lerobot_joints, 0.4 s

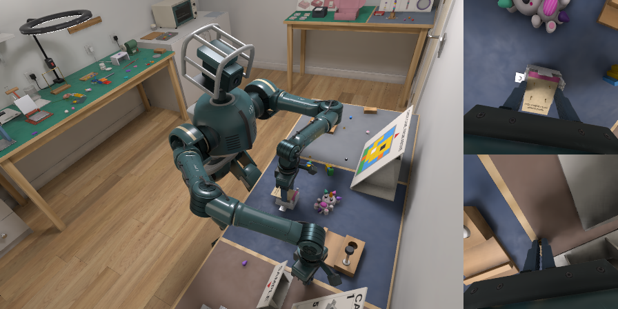R joints 101 28 -114 56 -71 80 -156, 608 -256 16, 1 0 -100, 0 -100 0, 6. L joints 92 9 -86 100 93 -93 105, 376 -42 45, 0 -1 -100, 26 -97 1, 55. Torso joints 247. Base. Camera 799 -621 859, -60 48 -64, 70 70 -13
{"right_j1.pos": 101.3, "right_j2.pos": 28.3, "right_j3.pos": -114.4, "right_j4.pos": 56.1, "right_j5.pos": -71.1, "right_j6.pos": 79.7, "right_j7.pos": -155.9, "right_grip.pos": 5, "left_j1.pos": 91.8, "left_j2.pos": 9.2, "left_j3.pos": -86.2, "left_j4.pos": 99.6, "left_j5.pos": 92.6, "left_j6.pos": -93.2, "left_j7.pos": 105.4, "left_grip.pos": 50, "t1.pos": 246.7, "forward.pos": 0.0, "left.pos": 0.0, "turn_left.pos": 0.0}

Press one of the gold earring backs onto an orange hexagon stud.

{"right_j1.pos": 101.3, "right_j2.pos": 28.3, "right_j3.pos": -114.4, "right_j4.pos": 56.1, "right_j5.pos": -71.1, "right_j6.pos": 79.7, "right_j7.pos": -155.9, "right_grip.pos": 0, "left_j1.pos": 91.8, "left_j2.pos": 9.2, "left_j3.pos": -86.2, "left_j4.pos": 99.6, "left_j5.pos": 92.5, "left_j6.pos": -93.2, "left_j7.pos": 105.4, "left_grip.pos": 60, "t1.pos": 246.7, "forward.pos": -0.1, "left.pos": 0.0, "turn_left.pos": 0.0}
